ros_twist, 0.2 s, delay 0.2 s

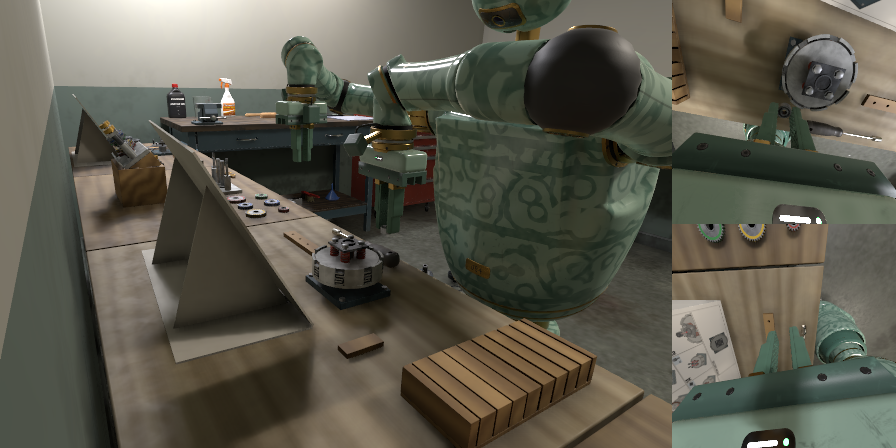R 351 -374 180, 0 0 -100, -98 -19 0, 17. L 381 -8 128, 0 0 -100, 1 -100 0, 18. Base. Camera 799 517 342, -50 -81 -31, -86 52 2

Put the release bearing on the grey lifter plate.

right_twist: {linear: {x: 0.000, y: 0.000, z: 0.000}, angular: {x: 0.00, y: 0.00, z: 0.00}}
right_gripper: {position: 0.017}
left_twist: {linear: {x: 0.045, y: -0.053, z: -0.049}, angular: {x: 0.00, y: 0.00, z: 0.00}}
left_gripper: {position: 0.000}
cmd_vel: {linear: {x: 0.000, y: 0.000}, angular: {z: 0.00}}
